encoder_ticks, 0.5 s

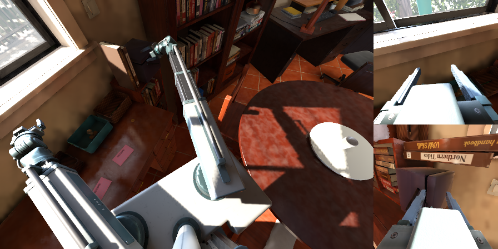R joints 16 148 150 -130 55 24, 893 -261 346, 73 44 -53, 43 30 85, 52. L joints 21 3 8 1 -24 -1, 640 390 374, 86 32 -41, 35 -94 0, 80. Torso joints 783. Camera 19 -36 917, 43 -27 -86, -53 -85 0
2234,148,150,570,2675,2318,52,2283,3,8,2058,1775,2036,80,783

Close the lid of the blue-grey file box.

2247,142,144,649,2661,2268,52,2283,3,8,2058,1775,2036,80,783
